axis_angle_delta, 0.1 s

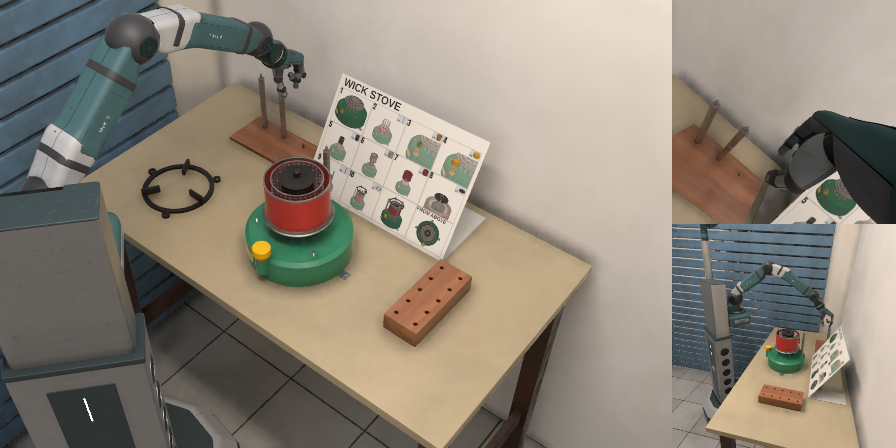R 523 -517 222, 2 -2 -100, 65 -76 3, 16, tips 15 25 124, 16 68 125, 7 44 74. Base. Camera -1178 -327 1427, 70 -13 -70, -18 -98 0

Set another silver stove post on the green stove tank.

position: 5.1 0.9 -1.1; rotation: 0.00 0.01 1.00 3.8; gripper: 1.6; thumb: 0.0 0.0 0.0; index: 0.0 0.0 0.0; middle: 0.0 -0.1 -0.1
base: 0.0 0.0 0.0
